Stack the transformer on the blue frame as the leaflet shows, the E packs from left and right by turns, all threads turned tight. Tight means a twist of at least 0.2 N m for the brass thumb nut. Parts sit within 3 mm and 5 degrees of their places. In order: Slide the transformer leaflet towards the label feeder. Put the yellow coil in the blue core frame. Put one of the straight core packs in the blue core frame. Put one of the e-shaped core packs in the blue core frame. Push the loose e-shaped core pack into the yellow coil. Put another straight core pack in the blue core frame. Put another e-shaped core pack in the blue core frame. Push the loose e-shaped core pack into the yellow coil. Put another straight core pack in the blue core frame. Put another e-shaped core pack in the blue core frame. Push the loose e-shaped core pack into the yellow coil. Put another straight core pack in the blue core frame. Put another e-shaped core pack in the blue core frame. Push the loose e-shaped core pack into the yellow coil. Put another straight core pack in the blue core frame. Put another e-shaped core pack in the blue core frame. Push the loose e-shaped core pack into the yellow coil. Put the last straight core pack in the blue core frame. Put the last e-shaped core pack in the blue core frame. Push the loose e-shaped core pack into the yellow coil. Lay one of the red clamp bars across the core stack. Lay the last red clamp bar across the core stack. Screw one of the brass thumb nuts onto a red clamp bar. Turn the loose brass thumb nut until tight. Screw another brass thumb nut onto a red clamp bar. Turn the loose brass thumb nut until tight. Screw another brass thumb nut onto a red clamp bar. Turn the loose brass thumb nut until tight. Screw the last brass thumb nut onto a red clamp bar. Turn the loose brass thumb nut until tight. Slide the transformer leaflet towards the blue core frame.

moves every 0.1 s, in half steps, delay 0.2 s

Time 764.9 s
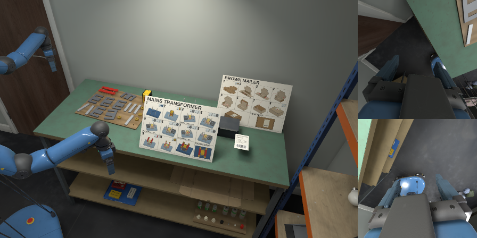C540 R422739444500600500550500414094e353696408 L299714627500600500551500414094e277669552

hold
B501500500
B504499499
R500500500 L500500500 B508498497
B512496495
B515495494
B519494494
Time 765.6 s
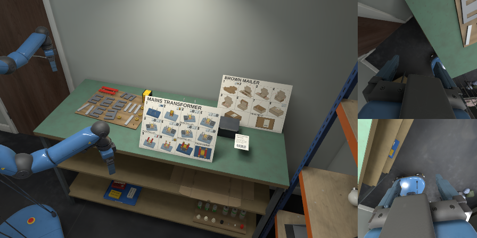C540 R423738444500600500550500414094e354696408 L300714627500600500550500414094e279669552

B522494493
B525493491
B527492490
B529492490
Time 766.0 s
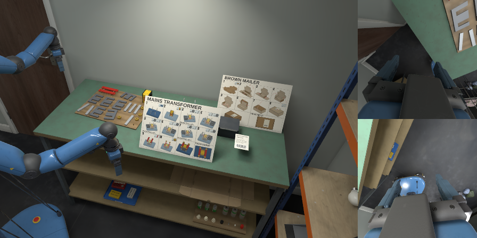C540 R433739443500600500548500412094e362696408 L314714628500600500548500413094e289669554

B530491489
B531491488
B532490488
B533490488
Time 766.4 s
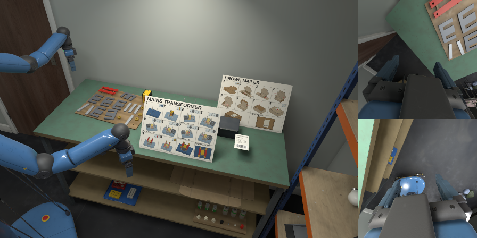C540 R446739441500600500546500411094e375696408 L333714630500600500546500411094e307669556

B532490489
B532491489
B531491489
B529492489
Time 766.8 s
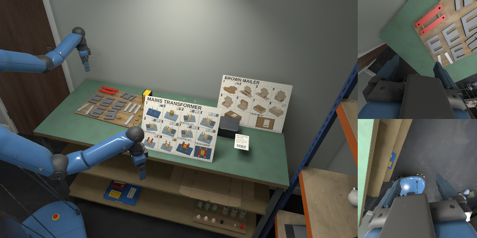C540 R460739437500600500543500410094e389696408 L353714631500600500543500410094e326669558

B527492490
B525493491
B522493492
B519494493
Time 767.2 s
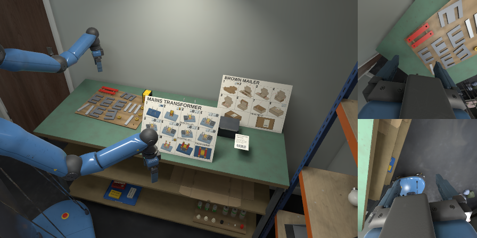C540 R475739434500600500539500408094e401696407 L376714631500600500539500408094e344669559

B516495494
B513497496
B509498497
B505499498
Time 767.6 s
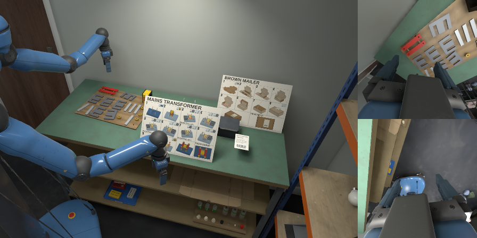C540 R484739431500600500537500407094e410696406 L390714630500600500537500407094e356669559

hold
hold
L520506483501504493476
L549518466502508486500
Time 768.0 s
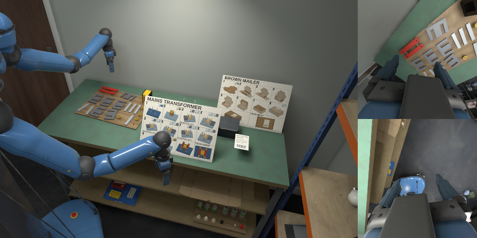C540 R487739431500600500537500407094e412696406 L394714631500600500537500407094e359669559

L572526449504510480500
L585530436504514474500
L586530426502514473500
L581528420500514473500
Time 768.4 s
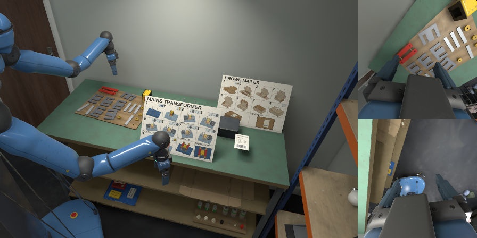C540 R486739431500600500537500407094e412696406 L402717624509600502532499405094e360675554

L575524414497514473500
L569522412496514475500
L565522408493514475500
L562520405491512476500
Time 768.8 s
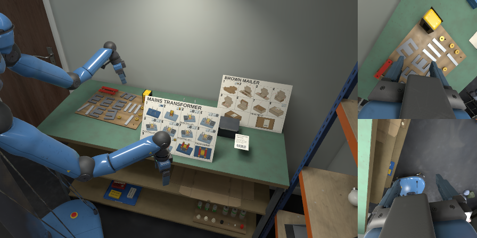C540 R487739431500600500537500407094e412696406 L421724606529596500520493402070e360686542

L556518400491512476500
L551516396489512477500
L544514392487512478500
L537512391486512480500
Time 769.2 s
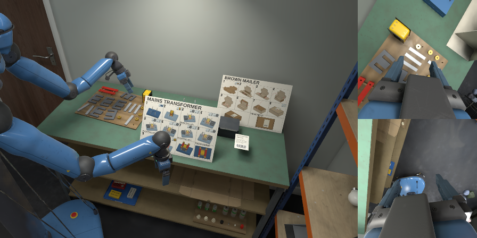C540 R487739431500600500537500407094e412696406 L434728585545589491509486401070e358695530

L531512389483512480500
L527510388480512480500
L521508385479512482500
L515506386480510483500
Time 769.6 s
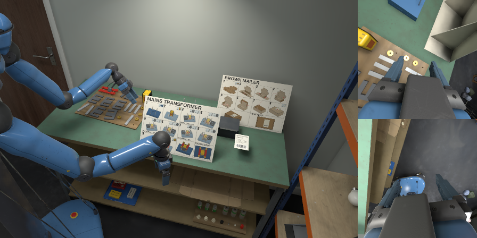C540 R487739431500600500537500407094e412696406 L443731561557579477497475403070e354701519

L510506386479510484500
L503504391477508487500
L499502414480506490500
L497502436484506491500
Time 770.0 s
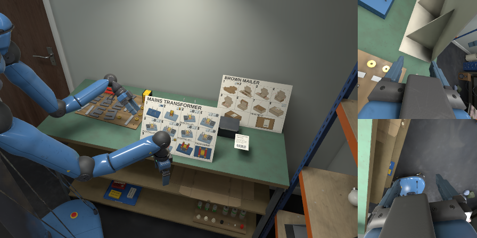C540 R487739431500600500537500407094e412696406 L447733536564566461485461409070e348706508

L499502459490504494500
L498500475494502498500
L499500486496502499500
L499500492
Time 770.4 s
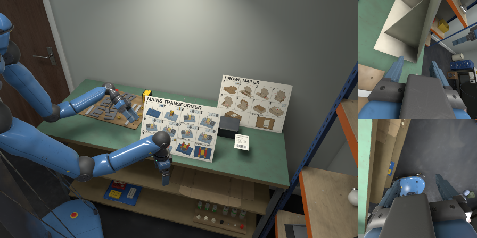C540 R487739431500600500537500407094e412696406 L447733520566557451479452415070e343708503

hold
hold
hold
hold
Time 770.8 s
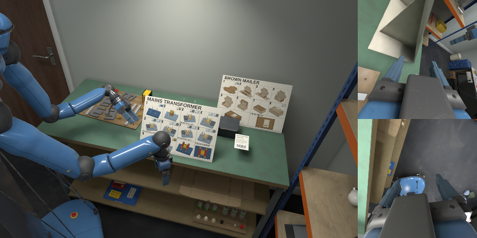C540 R487739431500600500537500407094e412696406 L446734518566556450478450416070e342708502

hold
L514500502
L528500501500498500500
L538500496
L542500492
L540500490
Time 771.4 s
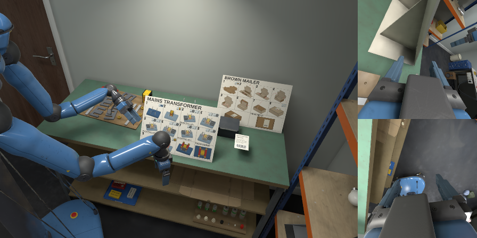C540 R487739431500600500537500407094e412696406 L451734518567556450479450416070e345708503

L539500489
L535500491
L531498492
L517498496
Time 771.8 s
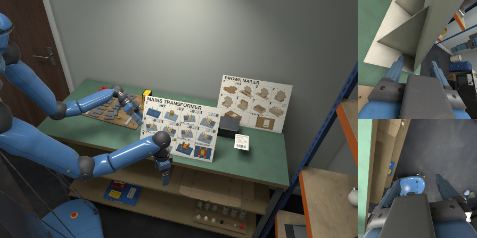C540 R487739431500600500537500407094e412696406 L460734516567556450479450416070e351706505

hold
L500500500
L500500500500500500460
L498498499500500500460
L498498499500500500460
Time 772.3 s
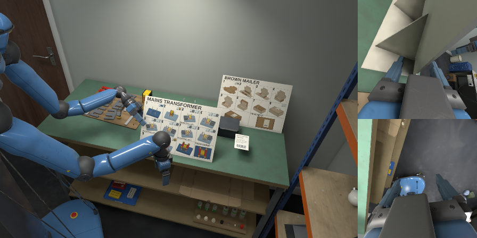C540 R487739431500600500537500407094e412696406 L463734515567556450479450416070e354705506

L500500500
L500500500500500500460
L500500500500500500460
L500500500500500500465
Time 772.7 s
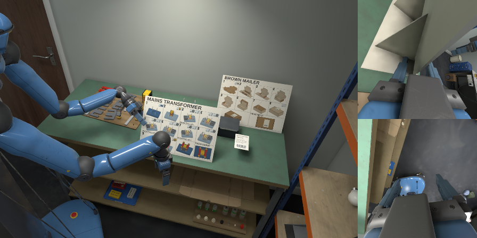C540 R487739431500600500537500407094e412696406 L463734515567556450479450416042e354705506

hold
hold
hold
hold
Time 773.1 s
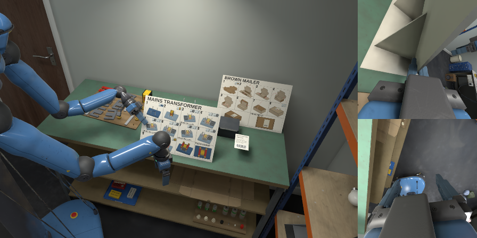C540 R487739431500600500537500407094e412696406 L463734515567556450479450416007e354705506

hold
L515500483
L532500467500498500500
L543500458500496500500
L547498456500496500500
L548498454500496500500
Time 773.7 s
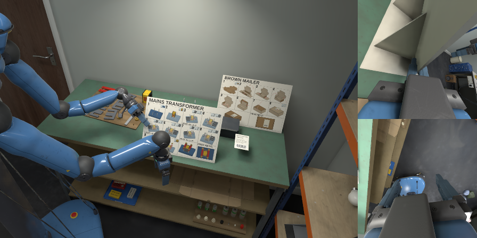C540 R486739431500600500537500407094e412696406 L467734511567556451480450416008e355704505

L547498456
L544498456500498497500
L543498458500496497500
L543498458
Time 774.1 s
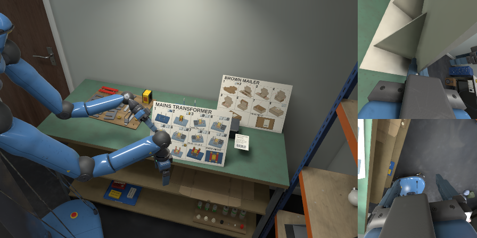C540 R487739431500600500537500407094e412696406 L478734501568556453483450415008e361703503

L544496456498498499500
L544496456500496497500
L544498456500496497500
L541496459
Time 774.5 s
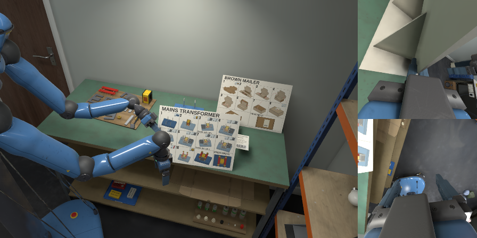C540 R487739431500600500537500407094e412696406 L487734492570556455486450415008e367700501

L536496462500498497500
L527496473
L517496483500498497500
L509496489
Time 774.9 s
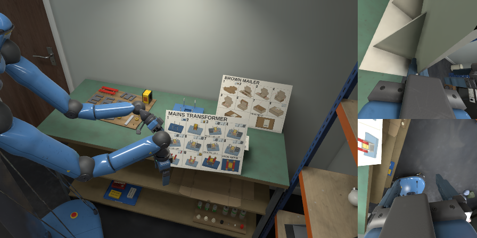C540 R487739431500600500537500407094e412696406 L496734483571556457488450414008e374696498

L505498494
L503498497
hold
hold
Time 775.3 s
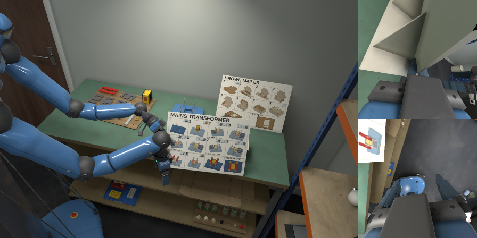C540 R487739431500600500537500407094e412696406 L498734481571556458488450414007e377695496

hold
hold
L499494502
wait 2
L498496499
hold
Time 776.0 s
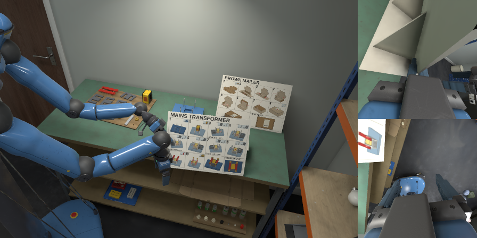C540 R487739431500600500537500407094e412696406 L498734481571556458488450414007e377695497

hold
L500498500500500497538
hold
hold
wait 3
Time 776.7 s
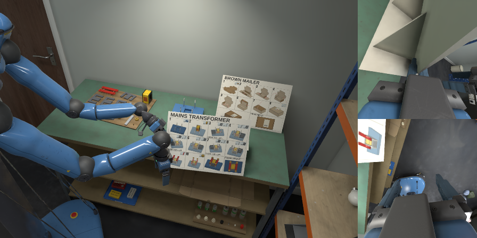C540 R487739431500600500537500407094e412696406 L498734481571556458488450414013e377695497

hold
hold
L486498501
L466498505
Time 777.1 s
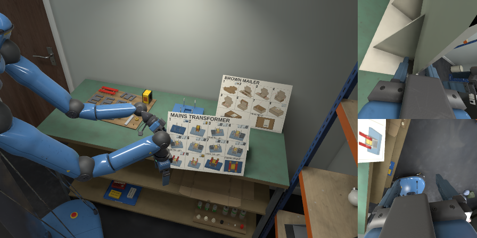C540 R487739431500600500537500407094e412696406 L498733481572555458488450414045e377695497

L450500509
L440500508
L441500507
L451500507
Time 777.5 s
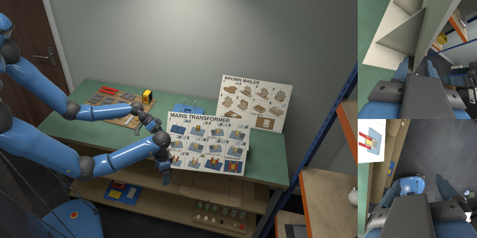C540 R487739431500600500537500407094e412696406 L492733482572555458488450414045e370699496

L467500522504500501500
L485504548510500501500
L494506577517502502500
L495508602524502503500
